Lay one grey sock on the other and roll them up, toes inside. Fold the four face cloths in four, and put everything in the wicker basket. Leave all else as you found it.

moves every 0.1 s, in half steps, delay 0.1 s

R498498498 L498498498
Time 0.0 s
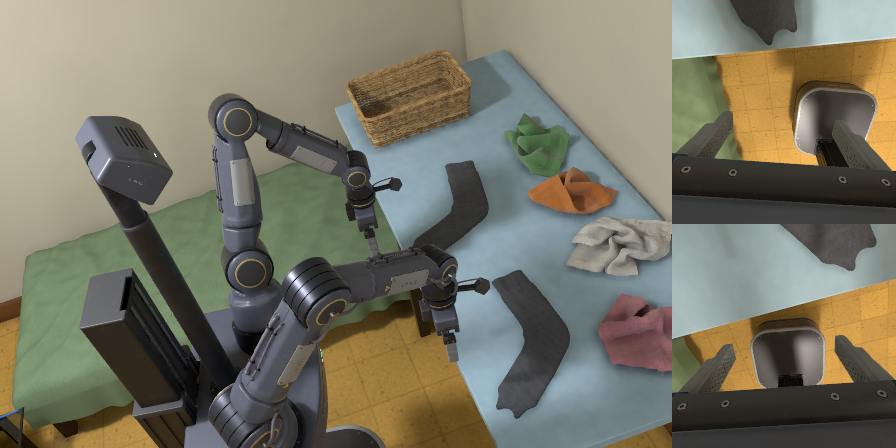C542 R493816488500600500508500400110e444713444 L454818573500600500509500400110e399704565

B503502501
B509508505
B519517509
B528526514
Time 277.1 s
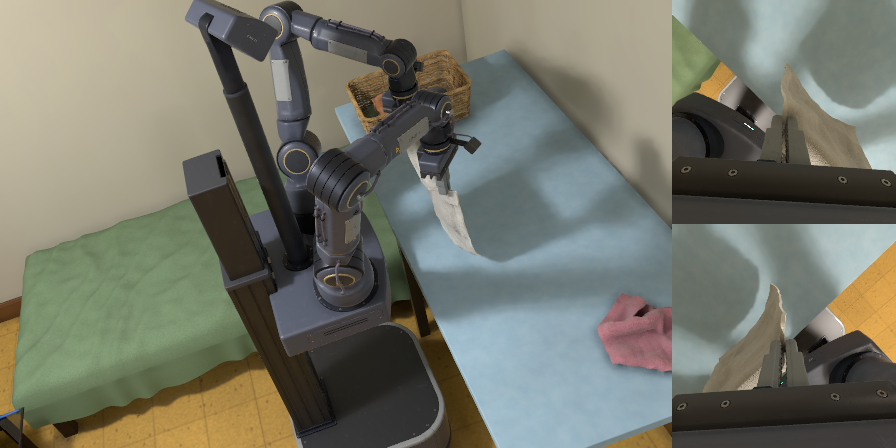C542 R503775560501600500455500411005e457702498 L489775614500600500584500446004e422700651

hold
hold
hold
hold
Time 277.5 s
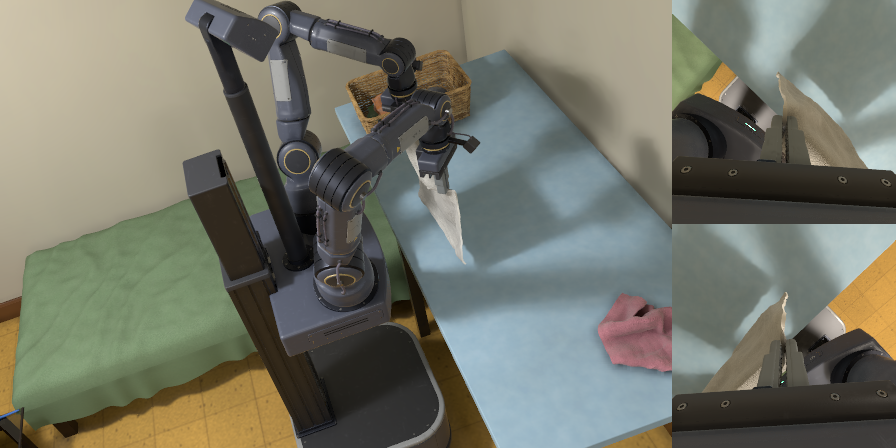C542 R503775561501600500455500411005e458702498 L488775615500600500584501446004e422700651

hold
hold
hold
hold
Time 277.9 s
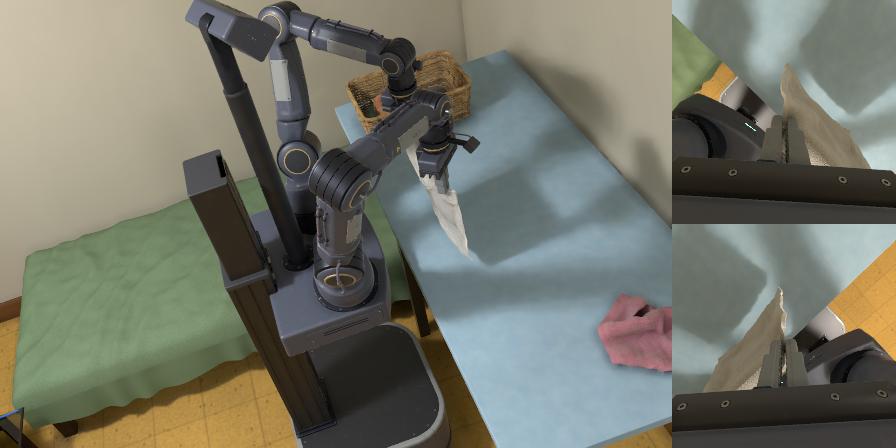C542 R503775561501600500455500411005e457702498 L488775615500600500584500446004e422700651

hold
hold
hold
hold
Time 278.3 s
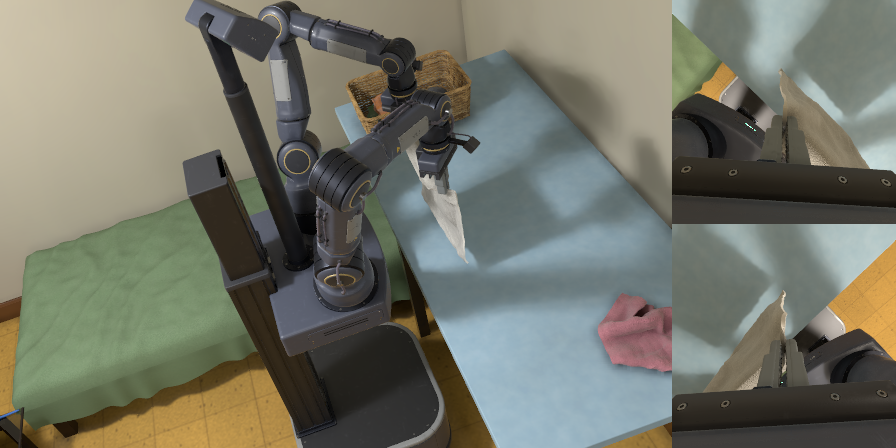C542 R503776561501600500455500411005e457702498 L488775615500600500584500446004e422700651

hold
hold
hold
hold
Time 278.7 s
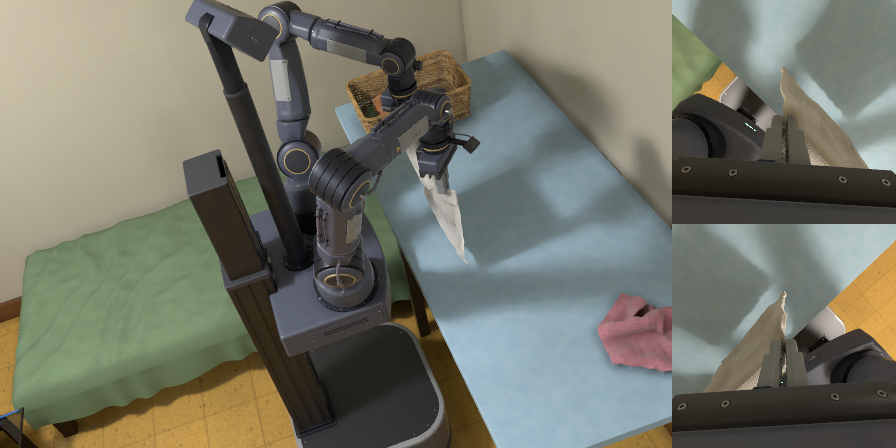C542 R503776561501600500455500411005e457702498 L488775615500600500584500446004e422700651

hold
hold
hold
hold
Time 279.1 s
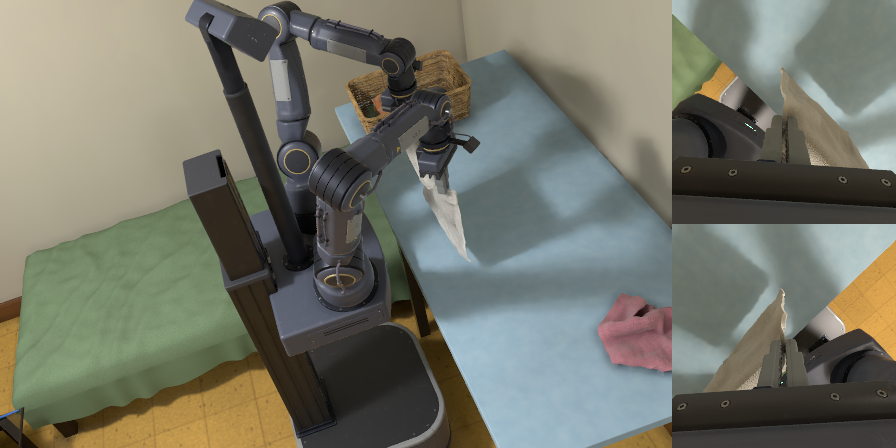C542 R503776561501600500455500411005e457702498 L488775615500600500584500446004e422700651

hold
hold
hold
hold
R494510499 L494510501
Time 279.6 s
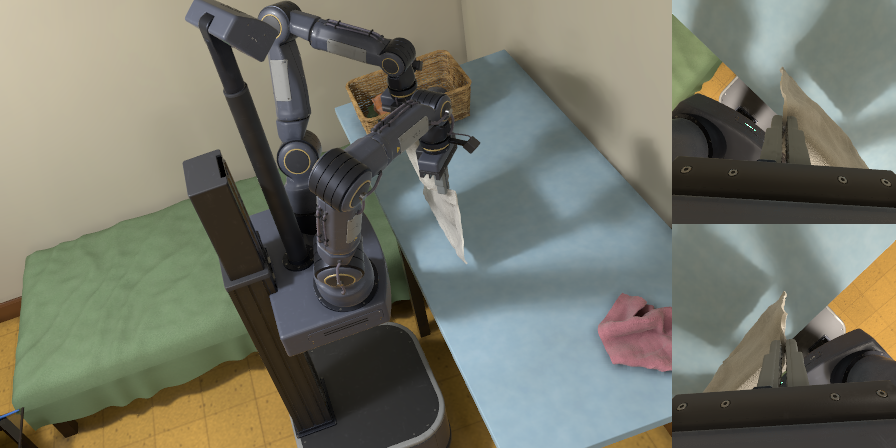C542 R503776561501600500455500411005e457702498 L488775615500600500584500446004e422700651

R490520501500498500500 L490522501
R490530503500498502500e518506496 L490532501500500498500
R497536506 L494536503
R516534512 L513534508
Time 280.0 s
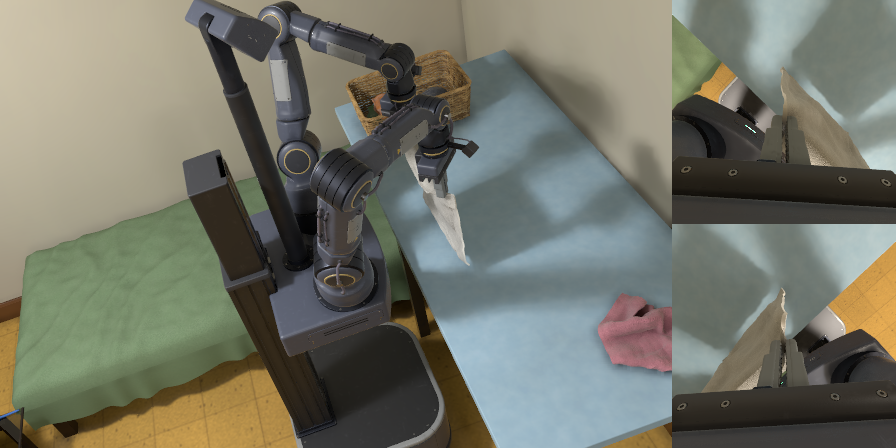C542 R502780561500600500455500411005e459702498 L487779615500600500584500446004e422700652

R535528518 L536528515
R555522521 L557522521
R568520523 L568520523
R565522522 L565522522
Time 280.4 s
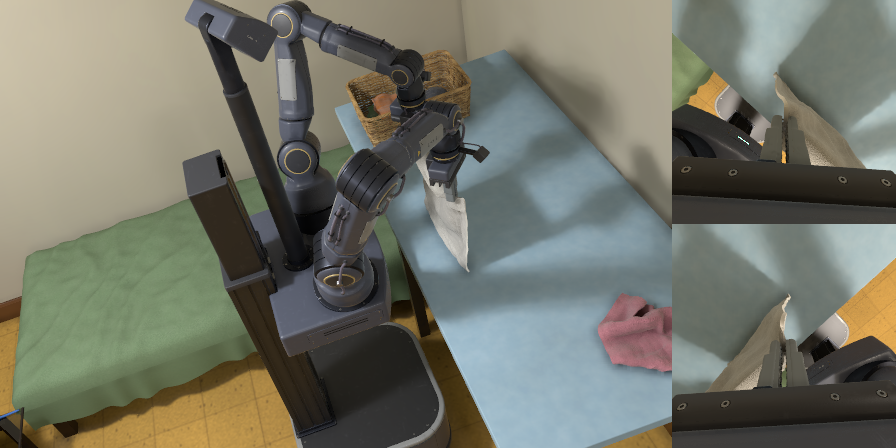C542 R509786564499600500455499411005e472706499 L495786618500600500584500446004e429702652

R559526518 L559526518
R550530516 L552532515
R548534514e554532513 L548536514
R550538512 L548538514
